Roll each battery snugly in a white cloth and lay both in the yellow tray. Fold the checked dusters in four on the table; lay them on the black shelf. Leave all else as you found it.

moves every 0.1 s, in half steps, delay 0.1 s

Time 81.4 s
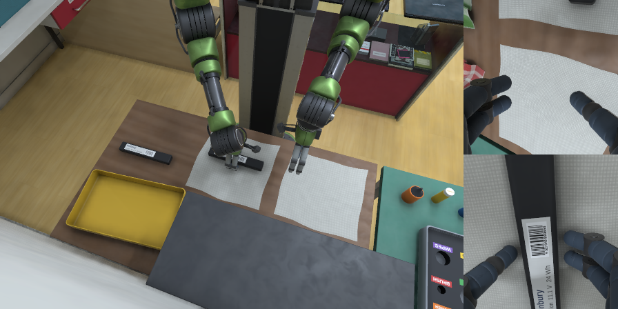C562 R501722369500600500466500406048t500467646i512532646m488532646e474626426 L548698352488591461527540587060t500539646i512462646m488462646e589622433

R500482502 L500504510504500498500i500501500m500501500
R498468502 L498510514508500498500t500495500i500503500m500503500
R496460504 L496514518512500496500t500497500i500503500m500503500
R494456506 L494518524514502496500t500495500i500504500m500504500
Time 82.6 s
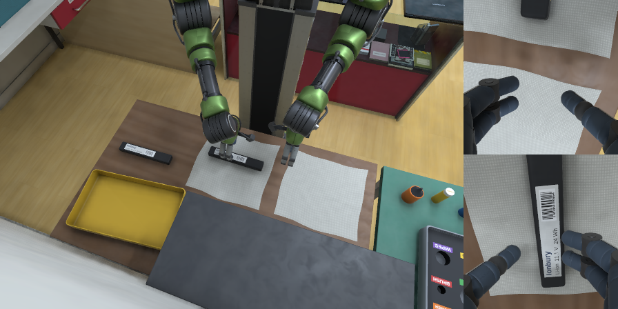C562 R495713375500600500466500406042t500471645i512529646m488529647e471627438 L544706363494598481531520593043t500530645i512470646m488470646e589624426

R465500557t500505499i500496499m500496499 L469522541516502496500t500497500i500503500m500503500
R469500555t500499501i500499500m500500501 L469524539514502496500t500496499i500504499m500504499
R473502552t500504500i500496500m500497500 L469524539514502496500t500491498i500507499m500507499
R477506550t500499501i500501501m500500501 L467526537512502496500t500499500i500501500m500501500
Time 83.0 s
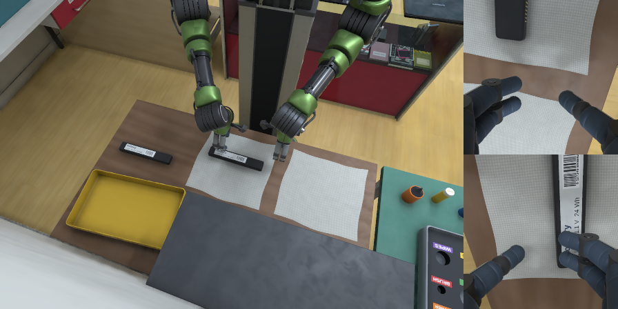C562 R490713384500600500466500406034t500475644i512526646m488526646e469627447 L539710370497599489533511594037t500527645i512473646m488473646e588625421

R481512548t500505499i500497500m500496499 L465526537512502496500t500494499i500505499m500505499
R485518546t500500501i500498500m500498500 L465528537512502498500t500501502i500501501m500501501
R487524542502502500500t500503499m500497499 L467530533510502498500t500498500i500502500m500502500
R491528532t500499501i500498500m500498500 L476532524508500498500t500501501i500501501m500501501
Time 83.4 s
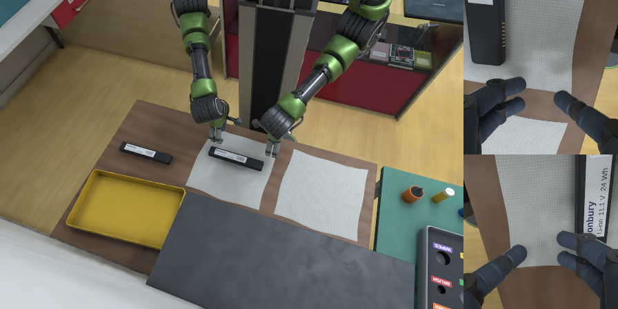C562 R486715392500600500466500406029t500478645i512524646m488523646e468626454 L533714376499600496534504594027t500522644i512477646m488477646e586626416

R494530520t500503500i500498500m500498500 L486532516t500497499i500502499m500502499
R498528510t500499501m500499501 L494528508t500501500i500500501m500500501
R500522504 L498522504
R500514502 L498514502t500502501i500499501m500499501
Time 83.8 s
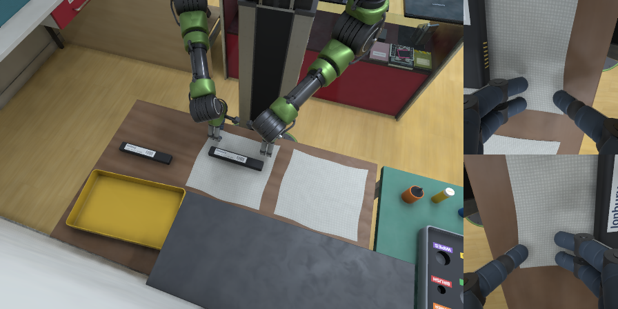C562 R485719396500600501465501406026t500479645i512522646m488522646e468626456 L530720379501600500534500594025t500521645i512479646m488479646e583627413

hold
hold
hold
hold
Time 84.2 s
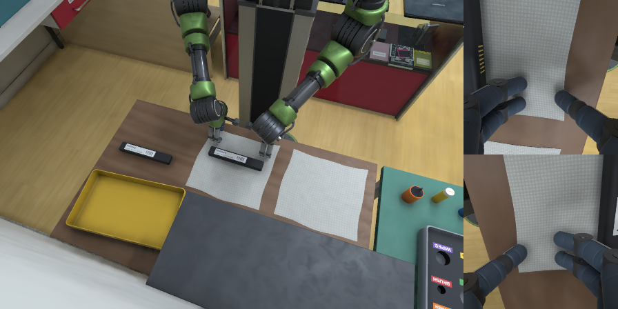C562 R485721396500600501465501406028t500477646i512521646m488522647e468626455 L530722379500600500534500594028t500523646i512478647m488478647e582627413

hold
R502500500 L502500500
hold
L500500500
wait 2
R500502502 L500502502
R500506502 L500506502
R500508502 L502508502
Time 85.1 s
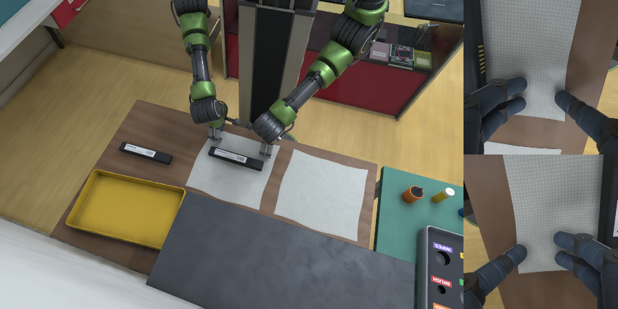C562 R485722396500600501465501406028t500477646i512521646m488522647e468626455 L530722379500600500534500594028t500523646i512478647m488478647e582627412

R500510500 L502508500
R500510500
R500510502m500501500 L500506500
R500508502
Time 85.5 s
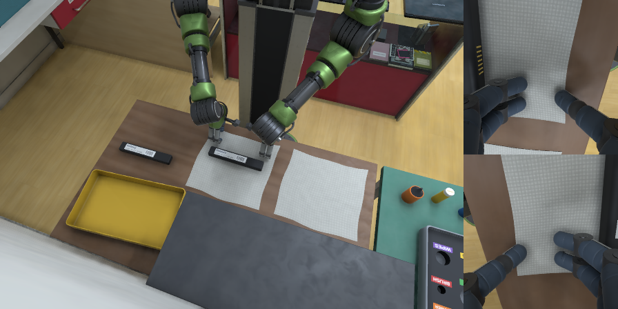C562 R485723396500600501465501406028t500477646i512521646m488521646e468626454 L530723379500600500534500594028t500523645i512478647m488478647e582627412

R500506502i500501500 L500504500
R500504502
Ri500501501 L502502502
R500502502
Rm500502501
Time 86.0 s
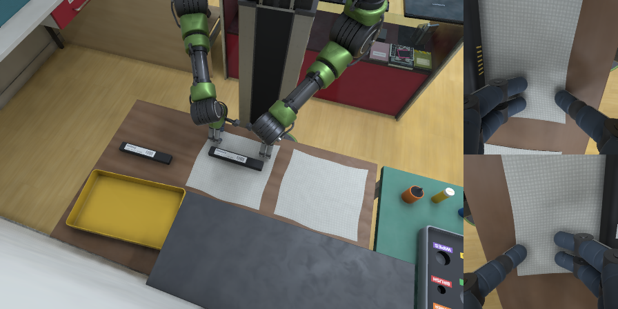C562 R485723396500600501465501406028t500477645i512522646m488521646e468626454 L530723379500600500534500594028t500523645i512478647m488478647e582627412

Lm500500499
hold
Li500500499
hold
Lm500500501
L500502500
Rm500501500 Lt500498501i500502501m500503501
Rt500506498i500496499m500496499 Lt500495499i500502500m500503499
R500504502t500511497i500492498m500492498 Lt500488496i500508498m500508497
Rt500514495i500489497m500489497 L500504500t500483493i500512496m500512495
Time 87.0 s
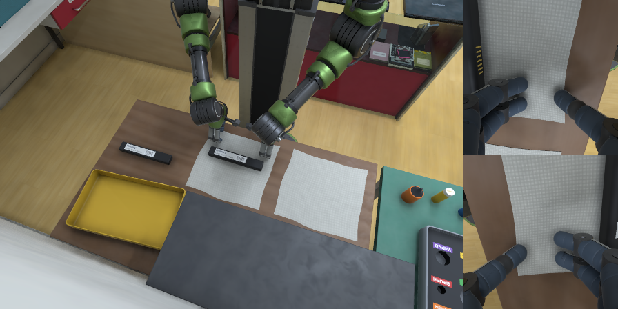C562 R485723396500600500465500406027t500478645i512521647m488521646e468626454 L530723379500600500534500594025t500521646i512479646m488480647e582627412

Lt500489496i500509498m500508498
Rt500493503i500504502m500504502 Lt500508503i500496502m500495502
Rt500492504i500505502m500505502 L502502502t500510505i500494503m500493503
R500502502i500504502m500504502 L502504502i500495502m500495502
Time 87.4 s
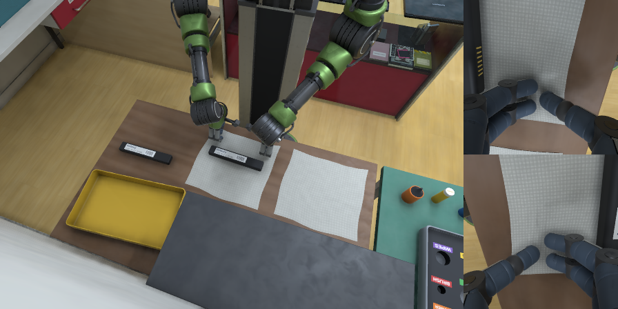C562 R485723396500600501465501406007t500489642i512513644m488513644e468626454 L530723379500600500534500594004t500509641i512488644m488488644e582627412

R500506502t500500501i500500501m500500501 Lt500501502i500500502m500501502
Rt500504499i500497500m500497500 Lt500497499i500503499m500503499
R500504502t500511495i500491497m500491497 Lt500489495i500509497m500509497
Rt500516493i500487496m500488496 Lt500484493i500513495m500513495
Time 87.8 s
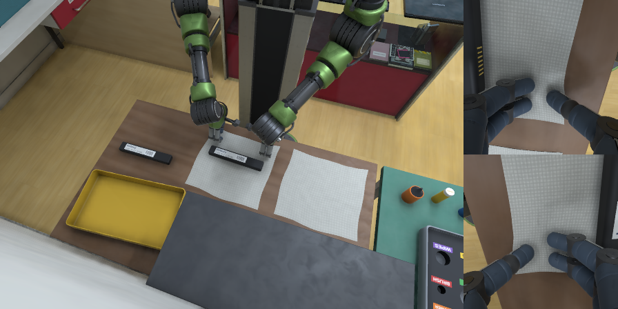C562 R485723396500600500465500406013t500485644i512514646m488514645e468626454 L530723379500600499534500594012t500514644i512486646m488485646e582627412

R500502502t500514494i500488496m500489496 L500502502
Rt500510496i500491497m500491497 Lt500491496i500509497m500509497
Rt500490506i500506504m500506504 L500500502t500494498
Rt500494504i500502502m500503502 L502500502t500494498
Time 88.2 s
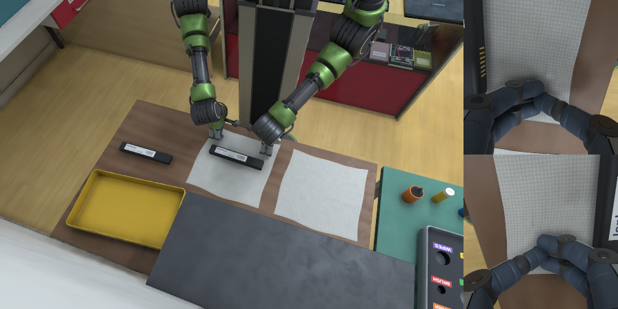C562 R485723396500600501465501406000t500498639i512505643m488505642e468626454 L530724379500600500534500594000t500502639i512495642m488494642e581627412

R500500502t500503500i500496499m500496499 Li500506498m500506499
Rt500513494i500490496m500490496 Lt500493497i500507498m500506498
Ri500490496 Lm500507498
Rt500491504i500507503m500507503 Lt500512506i500492504m500492504
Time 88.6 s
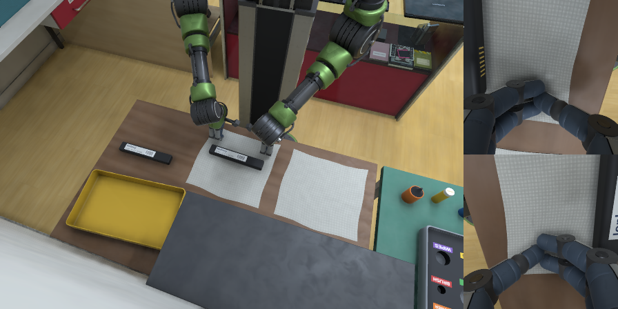C562 R485723396500600501465501406000t500496642i512504644m488504643e468626454 L530724379500600500534500594000t500502640i512496643m488495643e581627412

R504498508t500489504i500511503m500509503 L502498506i500490504
R508498516t500492504i500511504m500508503 L506498516502500500500t500510504i500489504
R508500522502498500500t500490503i500514503m500510503 L508500522504500500500t500509502i500487503m500490502
R508502524 L510502524506500498500t500506502i500490503m500493502
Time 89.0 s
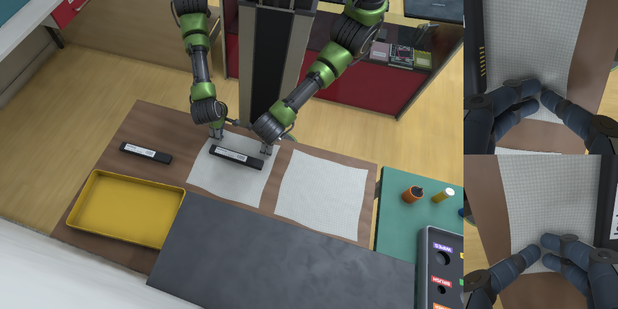C562 R485723397500600501465501406002t500491644i512510645m488509645e468626455 L530723379500600500534500594002t500510644i512490646m488491646e582627412

R508502524504500498500t500489502i500512502m500510502 L510502524506500498500t500510501i500488502m500490501
R508502524506500498500t500492501i500507501m500506501 L510502524506500498500t500505501i500493502m500493501
R508502524506500498500t500490501i500509501m500509501 L510504524506500498500t500504500i500492501m500491500
R508502524506500498500t500496500i500505501m500506500 L510502524i500495500
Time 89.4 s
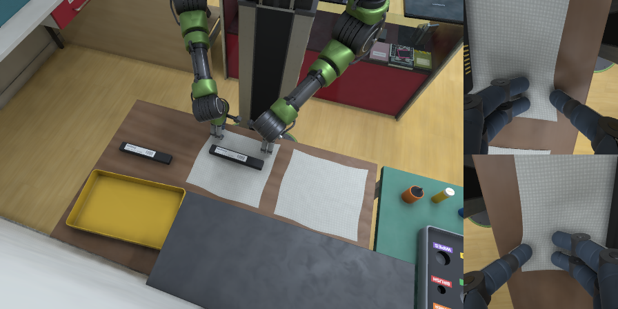C562 R486722400501600502465502406022t500481646i512521647m488519647e468625457 L531722383501600502534498594022t500519646i512478647m488481647e584627413

R508502524t500499499i500505500m500506499 L510502524t500502500i500496500m500494500
R506502524t500500499m500505499 L510502526504502498500t500503500m500501500
R506502524i500502499m500502499 L508502524t500504500i500499500
R506502524t500497500i500501499m500499500 L508502524502500498500i500501499m500502499
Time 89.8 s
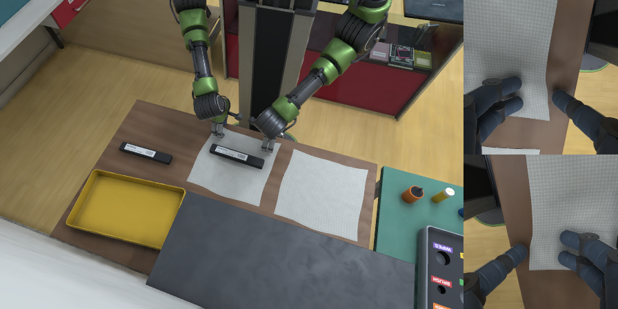C562 R488722403502600504465504406033t500477646i512528647m488526647e467625459 L533722386501600504534496594031t500521646i512472647m488475647e586626415

R508500522i500500499 L508502524t500503499i500500499m500499499
R508500522t500497500m500499500 L508500524t500502500i500502500m500499500
R508500522t500497500m500501500 L508500524t500504500i500499500m500497500
R508500522i500498500 L508500522t500503500i500501499
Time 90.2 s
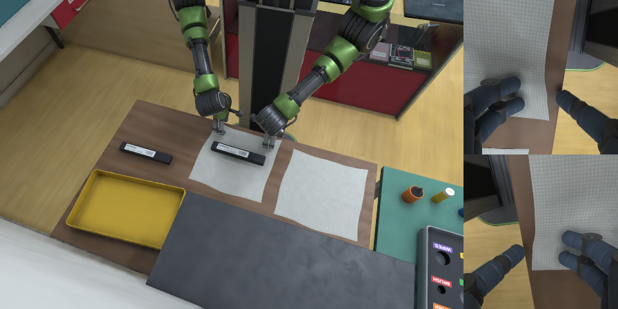C562 R489722407502600504465505406036t500474646i512529646m488525647e466625461 L534722390502600505534495594034t500525645i512471647m488476646e588626416

R508502522t500497500i500499500m500503500 L508502522t500504500i500498499m500496500
R506502522i500499500 L508502522t500502500i500500499m500498500
R506502522t500496500i500502500m500505500 L508500522t500504500i500498500m500495500
R506502522m500504500 L508502522
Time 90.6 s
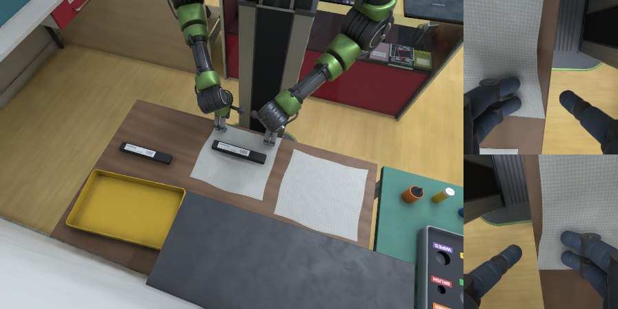C562 R490722410501600504465504406041t500471646i512528646m488529647e464624463 L535722393502600505534495594040t500528645i512471646m488472647e590625417

R508502520 L506502522i500499501m500497500
R506502518 L506502520
R506502518 L506502518
R504502516m500498500 L508502518
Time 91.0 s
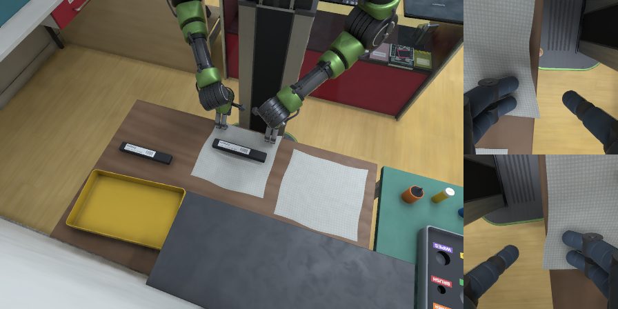C562 R491722413501600504465504406047t500468646i512530646m488534646e463623465 L536722397502600504534495594046t500531645i512469647m488468647e593625418

R504502514m500497500 L506502516m500501500
R504502512 L506502512
Rm500496501 L504502508m500502500
hold
